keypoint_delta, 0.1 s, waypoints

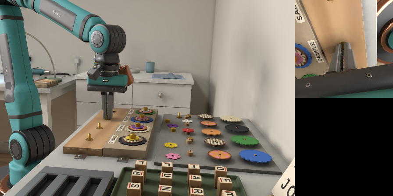R -113 231 840, 0 100 0, -99 0 10, 4. Camera 264, 1 21 98, 100 -3 0

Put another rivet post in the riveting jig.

R500500500495500500504500500
